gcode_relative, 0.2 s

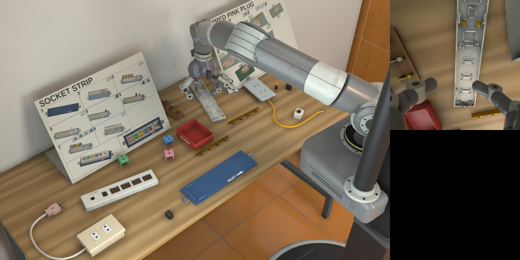R 713 97 59, 0 0 -100, -27 -96 0, 60, tips 0 -43 167, 30 125 157, 0 40 169, -30 125 157. Base. Camera -527 1008 1318, 60 -42 -68, -58 -82 0

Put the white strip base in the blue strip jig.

G91 G1 X0.0 Y0.0 Z0.0 A0.0 B0.0 C0.0 S60.0
